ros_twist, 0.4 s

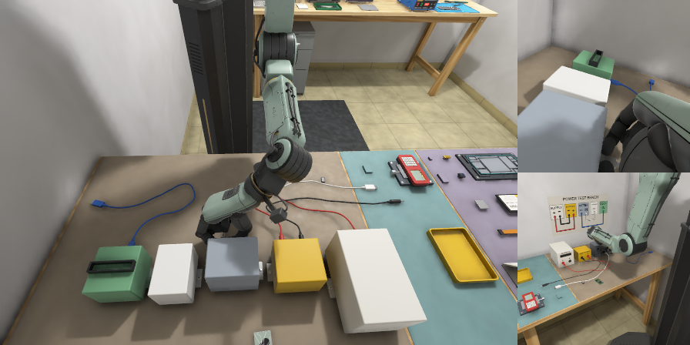R 267 -514 25, 13 -30 -94, -89 -45 3, 0, tips 20 42 128, 25 68 131, 8 54 75, -13 52 68. Base. Camera 453 -672 564, -33 56 -76, 84 54 3

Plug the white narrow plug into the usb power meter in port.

twist: {linear: {x: 0.006, y: -0.008, z: 0.000}, angular: {x: 0.00, y: 0.00, z: 0.00}}
gripper: {position: 0.000}
thumb: {thumb_x: 0.000, thumb_y: 0.000, thumb_z: 0.000}
index: {index_x: 0.000, index_y: 0.000, index_z: 0.000}
middle: {middle_x: 0.000, middle_y: 0.000, middle_z: 0.000}
ring: {ring_x: 0.000, ring_y: 0.000, ring_z: 0.000}
cmd_vel: {linear: {x: 0.000, y: 0.000}, angular: {z: 0.000}}
